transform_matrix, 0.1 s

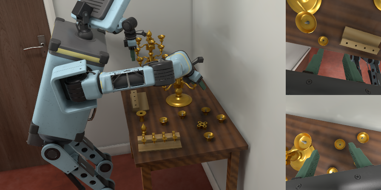R 632 30 199, 50 28 -82, 45 -89 -3, 68. L 338 419 232, 0 0 -100, 0 -100 0, 45. Base. Camera 179 -1474 1055, 9 86 -50, 99 -15 -8
right matrix: 0.738 0.454 0.498 0.632 0.357 -0.890 0.283 0.030 0.572 -0.031 -0.819 0.199; gripper: 0.068
left matrix: 1.000 -0.004 -0.003 0.338 -0.004 -1.000 -0.004 0.419 -0.003 0.004 -1.000 0.232; gripper: 0.045
base: 0.000 0.000 0.000

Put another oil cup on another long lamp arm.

right matrix: 0.760 0.382 0.525 0.655 0.302 -0.924 0.235 -0.013 0.575 -0.020 -0.818 0.158
left matrix: 1.000 -0.004 -0.002 0.338 -0.004 -1.000 -0.004 0.419 -0.002 0.004 -1.000 0.232
